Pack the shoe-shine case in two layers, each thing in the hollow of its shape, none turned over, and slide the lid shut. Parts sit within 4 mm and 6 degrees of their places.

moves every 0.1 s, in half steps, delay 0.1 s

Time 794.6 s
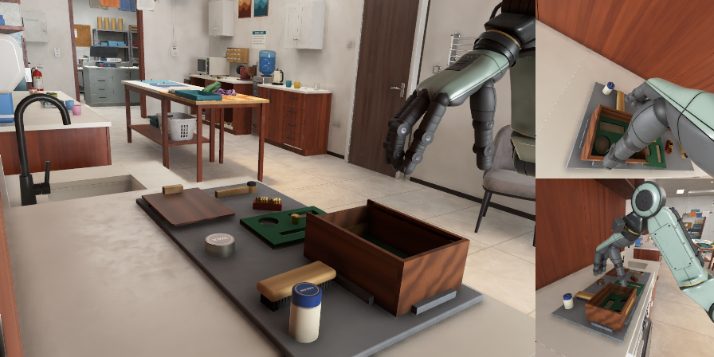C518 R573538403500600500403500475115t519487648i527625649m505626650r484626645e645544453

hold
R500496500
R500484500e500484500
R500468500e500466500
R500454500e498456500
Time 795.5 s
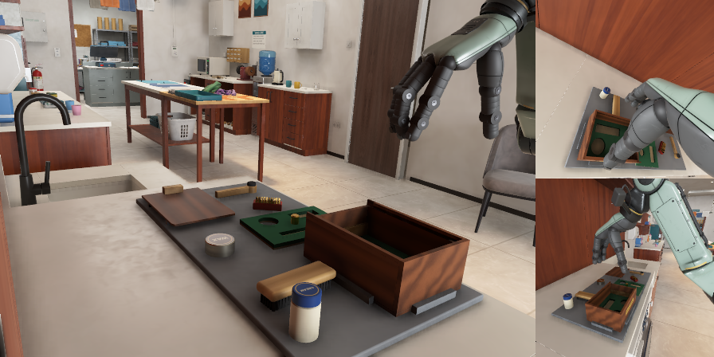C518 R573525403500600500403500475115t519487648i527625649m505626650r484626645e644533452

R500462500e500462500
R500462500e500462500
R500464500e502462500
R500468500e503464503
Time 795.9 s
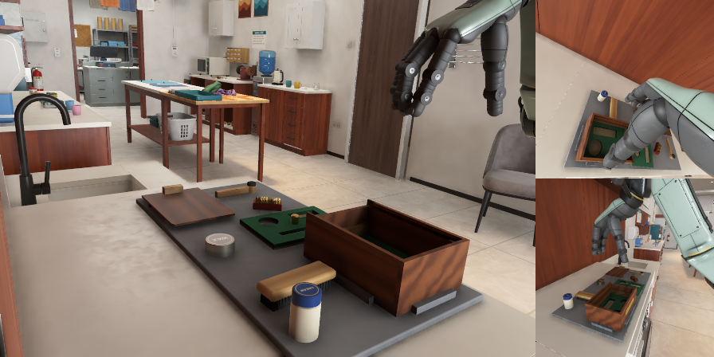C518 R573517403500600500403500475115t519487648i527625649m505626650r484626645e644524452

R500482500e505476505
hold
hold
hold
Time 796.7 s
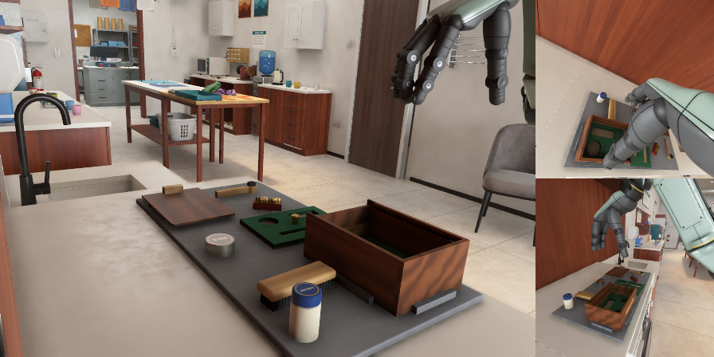C518 R573514403500600500403500475115t519487648i527625649m505626650r484626645e645519453

B528500486
R490504500 B540499480
B546499477
R489504502 B546499478
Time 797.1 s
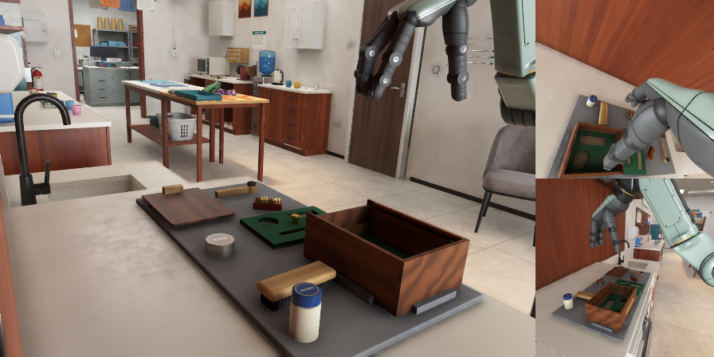C518 R555513407500600500402500480115t519487648i527625649m505626650r484626645e632519453

B541499481
R510494502 B530500485
B515500493
hold
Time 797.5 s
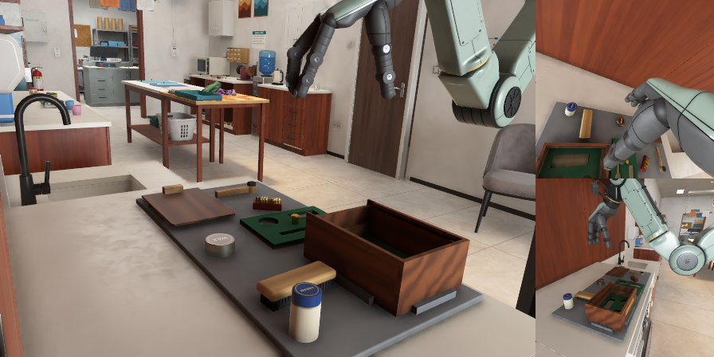C518 R533514412501600500401501485115t519487648i527625649m505626650r484626645e612519455

hold
hold
hold
hold
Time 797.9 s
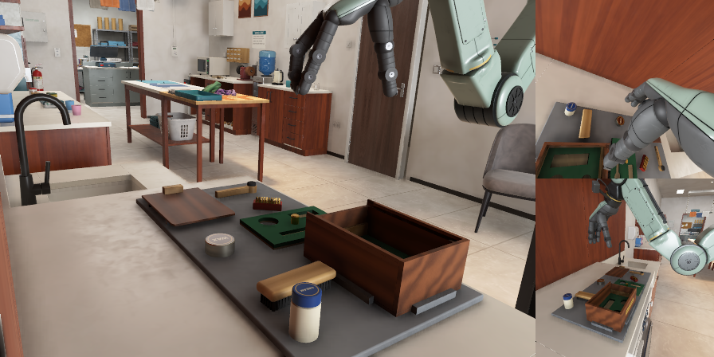C518 R535513412500600500401500485115t519487648i527625649m505626650r484626645e611519455

hold
Rt500495498i500507497m500503498r500501500
Rt497485493i500520490m500512493r500507496
Rt500476485i500526482m500521486r500512492
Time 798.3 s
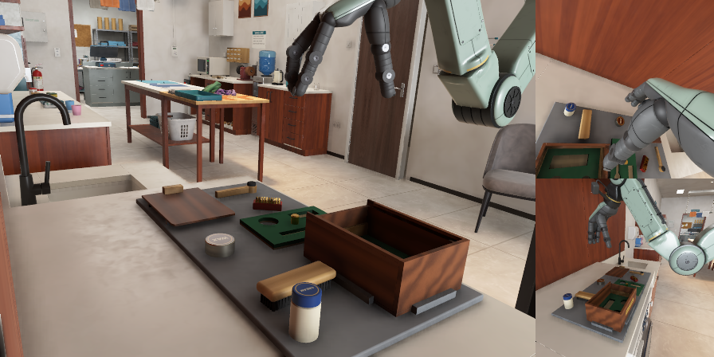C518 R534513412500600500401500485115t519484646i527627648m505627649r484627645e611519455

Rt501476482i500524480m500521483r500522485
Rt502483486i500514486m500519484r500521484
Rt498492492i500507491r500513488
Rt500497496r500507492
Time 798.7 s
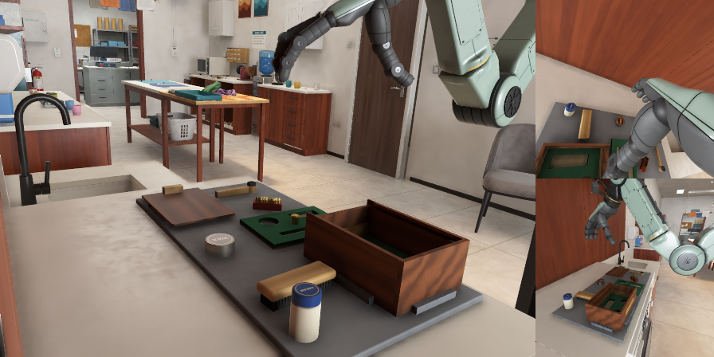C518 R534513412500600500401500485115t520458628i527654629m505652630r484650629e611519455

Rt500499498r500505495
R500502500t501502500i500496503m500497502r500498502
R495516495498496500500t500506504i500493507m500493506r500493507
R489534491496492499500t500508509i500490510m500490509r500489510
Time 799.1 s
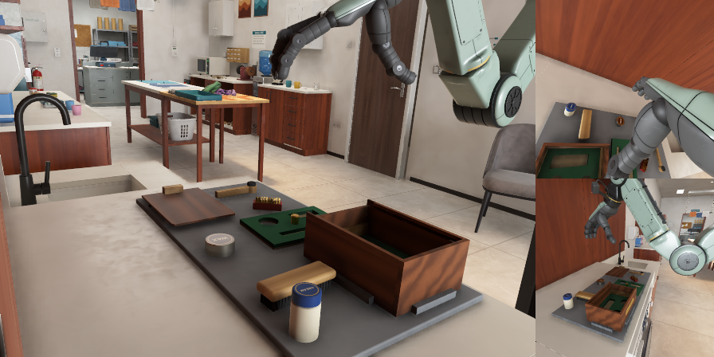C518 R534514412500600500401500485115t519457626i527653628m505654628r484653625e611519455

R484556484496488499500t500511510i500489510m500489510r500489510
R478572479494484499500t500512509m500489509r500496504
R477584477492480499500t500509506i500494504m500495504r500496504
R475588475492480499500t500504503i500499501m500500499r500497502
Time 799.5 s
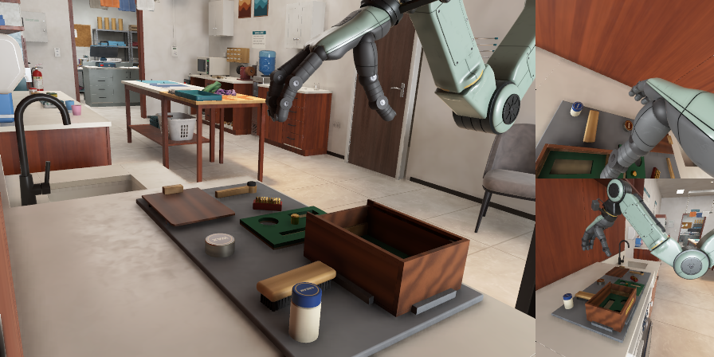C518 R530527408501600497403501474115t519470638i527641639m505641640r484642635e613523458

R473590474492480499500t500501500i500494503m500498500
R473590476492480499500t500492495i500499501m500498502
R473590474492480499500t500496497i500499501
R473590474490480499500t500502501i500501500
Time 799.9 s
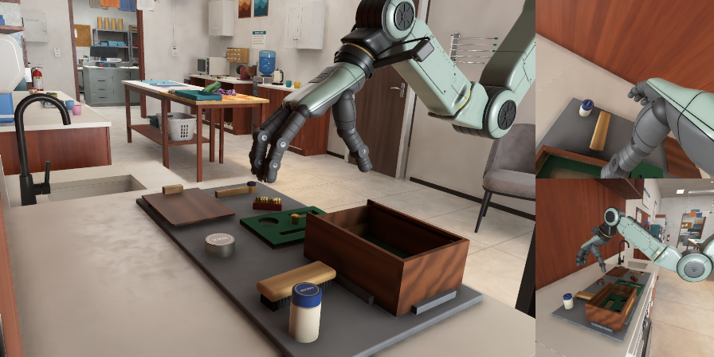C518 R525547402505600492409501459115t520470638i527638641m505639641r484639637e615526463

R473590474490480499500t500504502
R473588474492480497500t500505503i500498501m500499501
R475582477494482497500t500501500i500499500m500499500
R478572481494484499500t500501501i501500500m500500499
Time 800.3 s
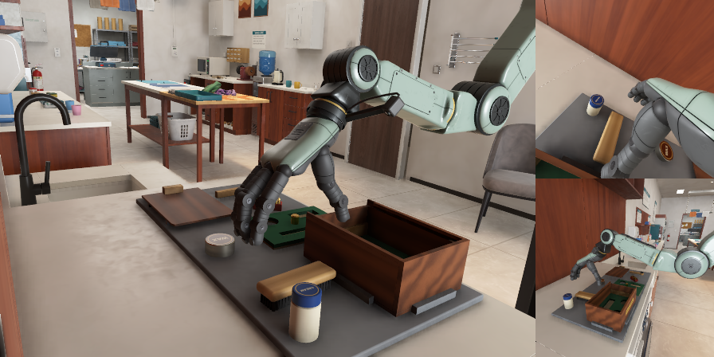C518 R519567396509599488416501445115t519474640i527638641m505639642r484639637e612524464

R487554488494490501500i500501500m500500499
R495532495i500501500m500501500
R500516500
hold
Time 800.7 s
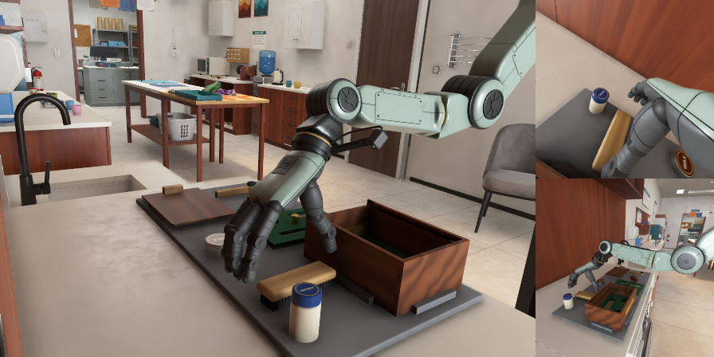C518 R517577394511598486420500440115t519474640i527638641m505639642r484639637e608521464

R500500500
hold
R500502500
R507510505
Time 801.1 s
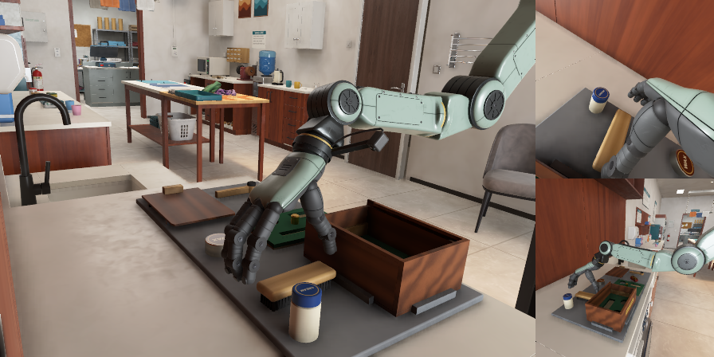C518 R517577394510598486420499440115t519474640i527638641m505639642r484639637e608522464

R513518510
R515522512
R511520509
R505520505
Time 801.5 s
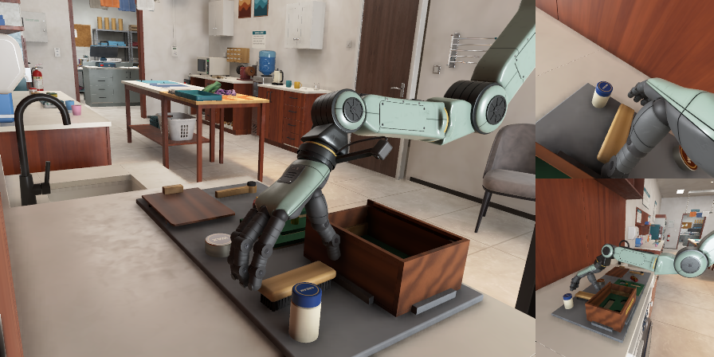C518 R519581396510598486420499440115t519474640i527638641m505639642r484639637e611524465

R496514498
R489506491
R485496488
R491484493
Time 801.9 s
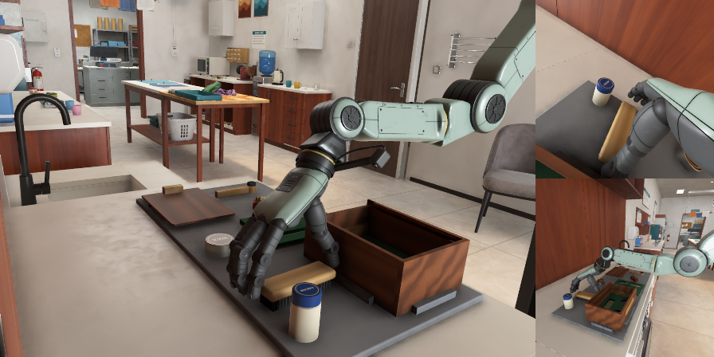C518 R518584395510598486420500440115t519474640i527638641m505639642r484639637e610524465

R498474500
R505470505
R507474507
R505486505
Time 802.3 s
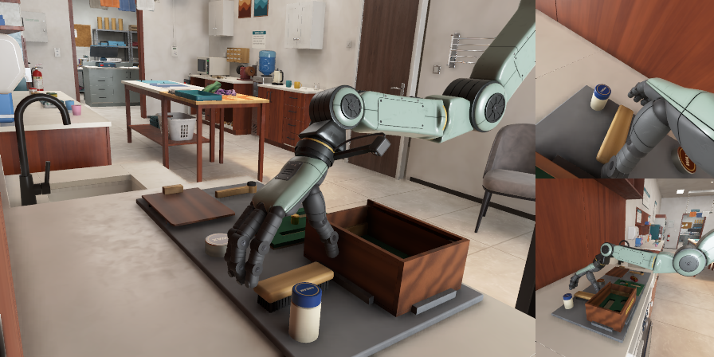C518 R518578395510598486420499440115t519474640i527638641m505639642r484639637e610523465

R502496500
hold
hold
R504510502
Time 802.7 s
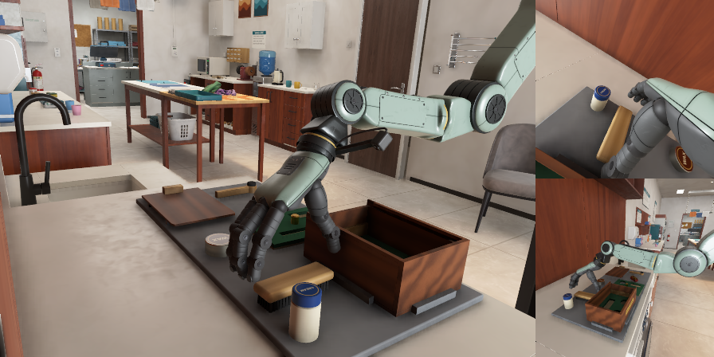C518 R518577395510598486420499440115t519474640i527638641m505639642r484639637e610524465

R505520505500500498500
R505530505
R502532502
R502530500
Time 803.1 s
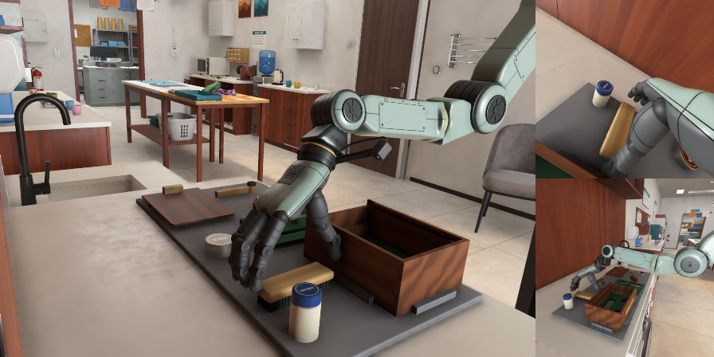C518 R519582396511598486420500440115t519474640i527638641m505639642r484639637e611524465

R500520500
R500508500
hold
hold
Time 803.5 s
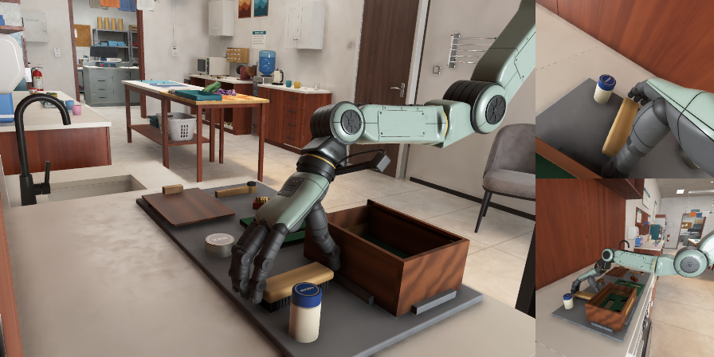C518 R519586396511598486420500440115t519474640i527638641m505639642r484639637e611524465

Rt500504502i500495503m500496503r500497502
Rt500507504i500494504m500493505r500493505
Rt500510506i500494504m500490506r500490506
Ri500494503m500494503r500495503
Rt500503501i500498501m500499500r500495503
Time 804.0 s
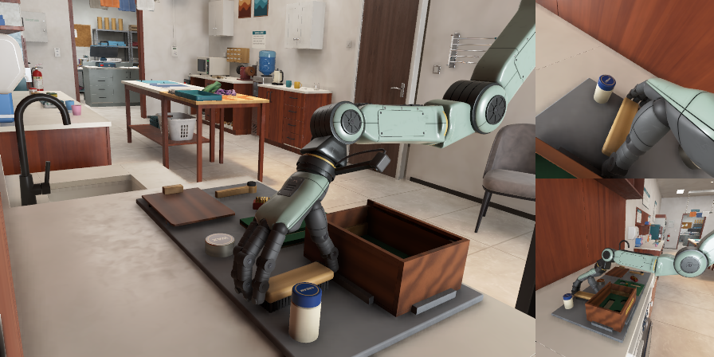C518 R519586396511598486420500440115t519480644i527633645m505633646r484633642e611524465

Rt500512502i500492502m500497499r500496502
R500502500t500523504i500487504m500493501
Rt501529505i500483505m500491502
Rt501531505i499482505m500490502
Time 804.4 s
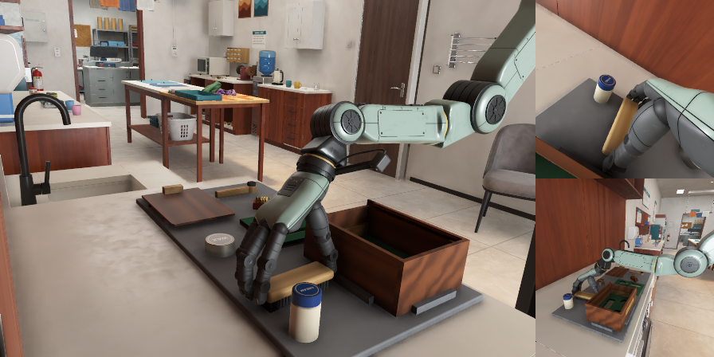C518 R519586396511598486420500440115t519484645i527631645m505631646r484627645e611524465

Rt501531505i499480506m500489502
Ri499479505
hold
Rm500488502
R500492500
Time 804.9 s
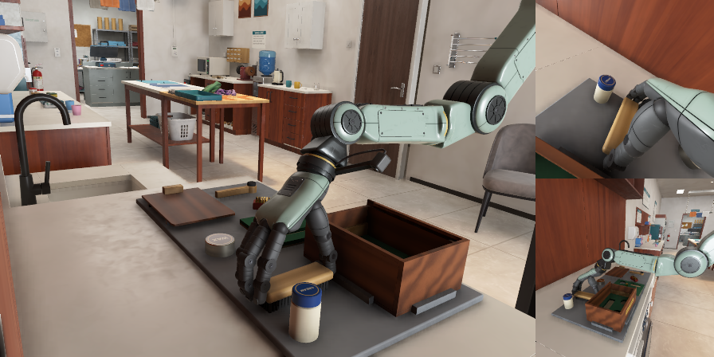C518 R519586396511598486420500440115t519485646i527632645m505631647r484627645e611524465

R500474500
R500450500500502500500
R504424502500508500500t500529504
R511414505500516500500
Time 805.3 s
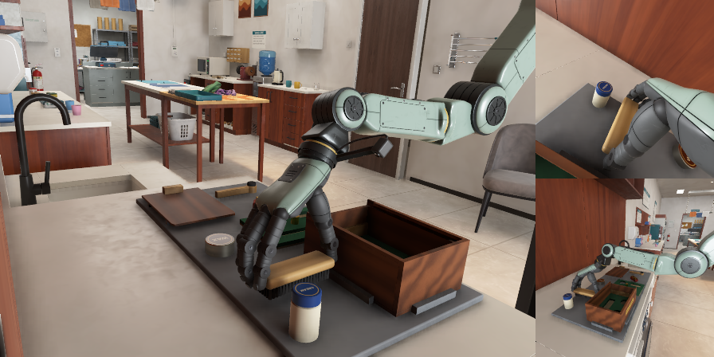C518 R520578396511598486419500442115t520485646i527632645m505631647r484627645e611524466

R519416507500524500500t500528504i500479506
R525430509502530500500
R525448511502534498500
R525464511500534498500t499526504
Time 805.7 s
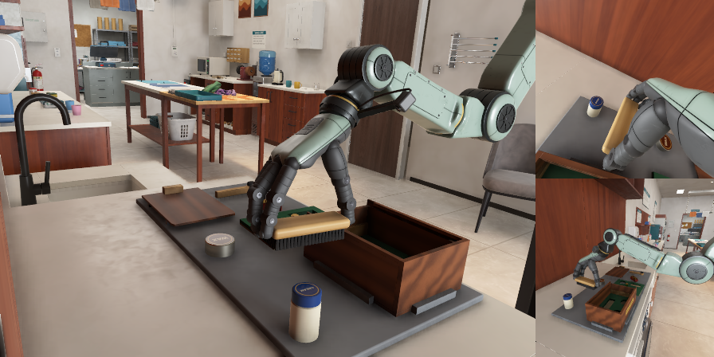C518 R524561398507598484409500459115t520485646i528632645m505632647r484627645e616528465

R525474509500534500500t499525503i499480505
R525482511500536500500
R525486511500536498500t499524503m500488501
R527490510502534498500
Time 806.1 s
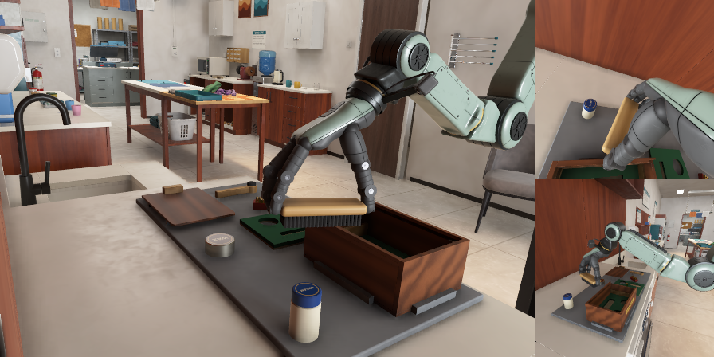C518 R529556400502598482401500485115t520486646i527633645m505632647r484627645e622531465

R525496509502534500500m500487502
R525498509500534500500t499525503i499478506
R525500511500534498500t499526503i499477506m501486502
R525502511502534498500
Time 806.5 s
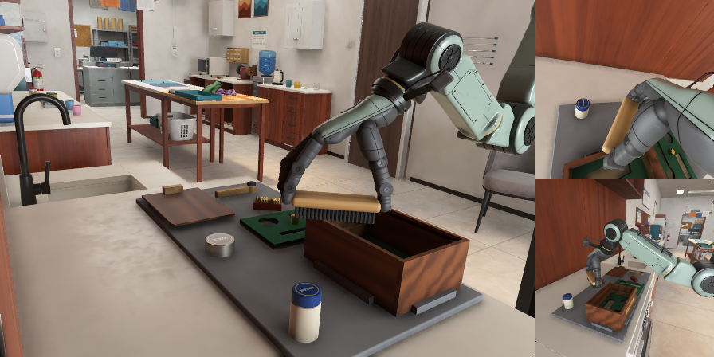C518 R534555402498598482401500511115t520486646i527633645m505632647r484627645e627533463

R525502509502536500500
R525504509502536500500
R527506510500534500500
R525508509500534500500
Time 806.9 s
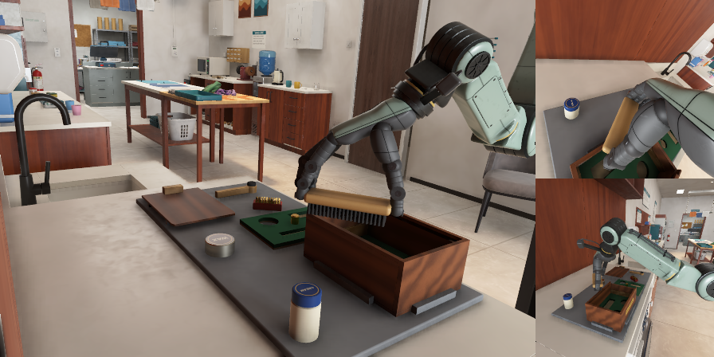C518 R540556405493598484408500538115t520487646i527633645m505632647r484627645e631534461

R525508509502534498500
R525508509502534498500
R523508509500534500500
R523512509500534500500
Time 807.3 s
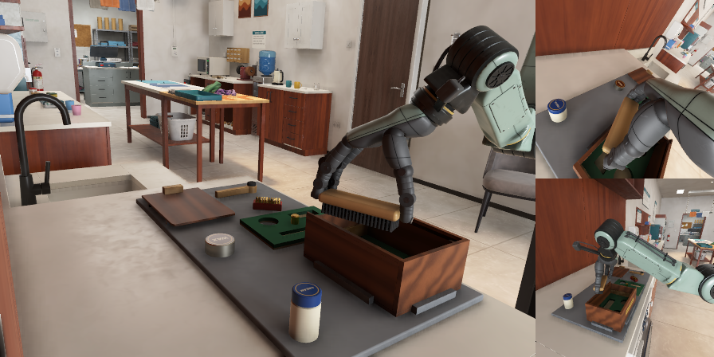C518 R545558407489598486421500561115t520487646i527633645m505632647r484627645e633534458

R525516511500534498500
R525528511500532498500
R523542509502530498500t498525503i500477506m500485502
R517546506502524498500
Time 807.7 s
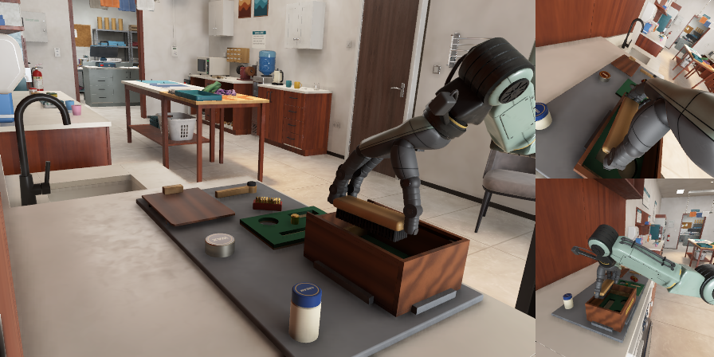C518 R550563409486598489439500579115t520487646i527633645m505632647r484627645e634533456

R508540503500512500500
R502528500
hold
R500500502
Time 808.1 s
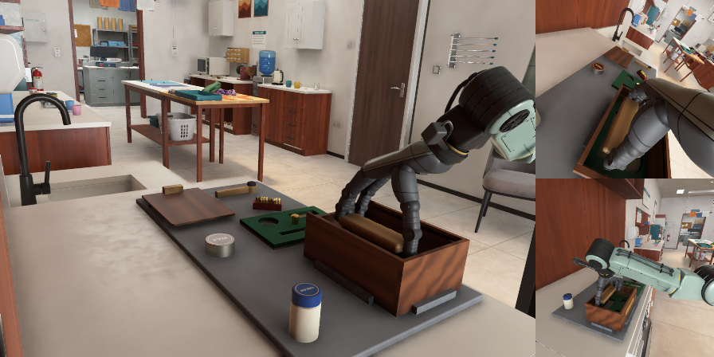C518 R552571410485598491446500584115t519486646i528633645m505632647r484627645e635534455

hold
hold
R498506498503500494500
R499516496505500491500
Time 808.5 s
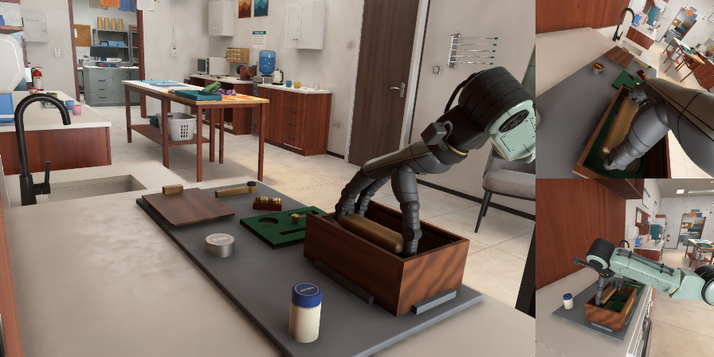C518 R552571410486599491446500584115t519486646i528633645m505632647r484627645e635534456

R500528498505500493500t499524503i499476506
R500536500
R500532500
R500524500
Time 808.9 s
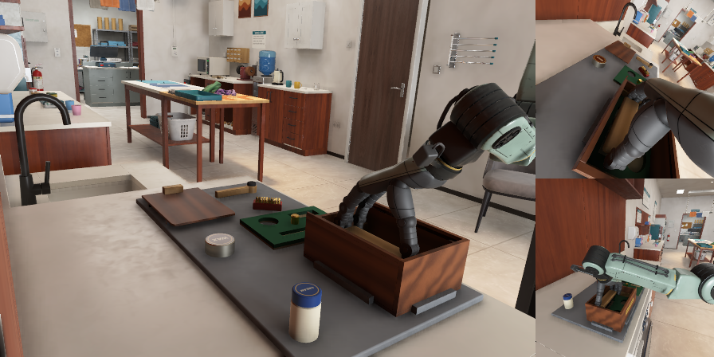C518 R552577410490599494446500584115t519486646i528633645m505632647r484627645e633532454

R502516502
R500510500
R500508500
R500508500
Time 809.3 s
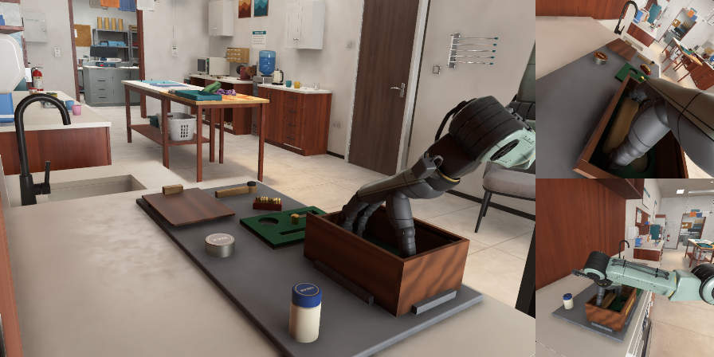C518 R552581410490599493446500584115t519486646i528633645m505632647r484627645e634533455

R500510500
R500512500
R502516502
R502518502
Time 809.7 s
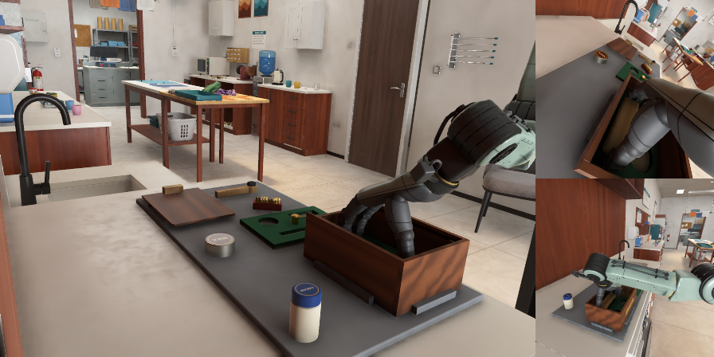C518 R551582410490599493446500584115t520486646i528633645m505632646r484627645e634533454

R504518502
hold
hold
hold
